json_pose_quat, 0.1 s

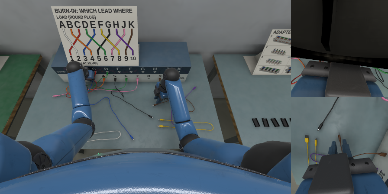R 465 -74 70, -7 21 -97, 95 30 0, 21. L 625 359 58, 37 0 -93, 0 -100 0, 13. Base. Head 0 62. Camera 92 0 803, 47 0 -88, 0 -100 0
{"right": {"position": [0.465, -0.074, 0.070], "rotation": [0.090, -0.587, -0.802, -0.066], "gripper": 0.021}, "left": {"position": [0.625, 0.359, 0.058], "rotation": [0.000, 0.982, 0.001, 0.187], "gripper": 0.013}, "base": [0.000, 0.000, 0.000], "head": [0.001, 1.082]}

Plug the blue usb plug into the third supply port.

{"right": {"position": [0.466, -0.073, 0.069], "rotation": [0.091, -0.587, -0.802, -0.066]}, "left": {"position": [0.626, 0.359, 0.057], "rotation": [0.000, 0.981, 0.002, 0.193], "gripper": 0.000}, "base": [0.000, 0.000, -0.001], "head": [-0.001, 1.081]}
